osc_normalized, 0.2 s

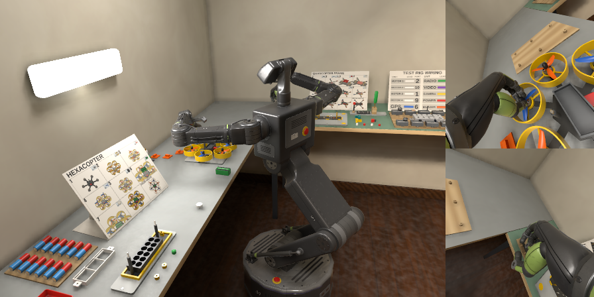R 399 -393 1009, 1 0 -100, 94 -34 1, 11, tips 17 29 106, 18 65 108, 6 44 74, -10 40 66, -21 39 59. L 559 133 882, 3 -6 -100, -53 84 -6, 3, tips 18 -38 124, 24 -58 125, 6 -55 125, -10 -43 56, -22 -42 51. Base. Camera -920 1186 1590, 71 -59 -39, -66 -74 -8

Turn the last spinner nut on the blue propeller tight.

[0.000, 0.000, 0.000, 0.000, 0.000, 0.000, 0.78, 0.000, 0.000, 0.000, 0.000, 0.000, 0.000, 0.000, 0.000, 0.000, 0.000, 0.000, 0.000, 0.000, 0.000, 0.000, 0.000, 0.000, 0.000, 0.001, 0.003, 0.018, 1.00, 0.031, 0.050, 0.025, 0.010, -0.031, 0.007, -0.002, -0.012, 0.002, 0.000, 0.000, 0.000, 0.000, 0.000, 0.000, 0.000, 0.000, 0.000]
